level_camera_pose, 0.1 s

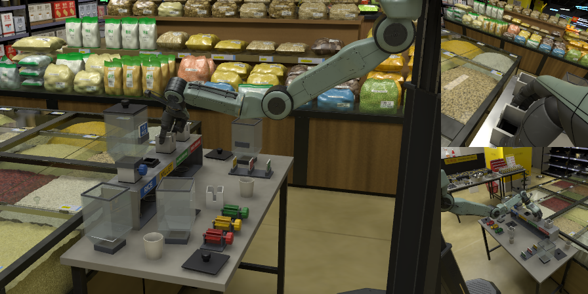R -208 600 1923, -33 94 10, 29 0 96, 52, tips 20 18 149, 31 90 150, 8 90 150, -14 51 68. Base. Camera 1512, 0 32 95, 100 1 0
R448650731467594510529500596052t500500500i500500500m500500500r500500500 B500500500

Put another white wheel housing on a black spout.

R448651731468594510529500596039r500499500
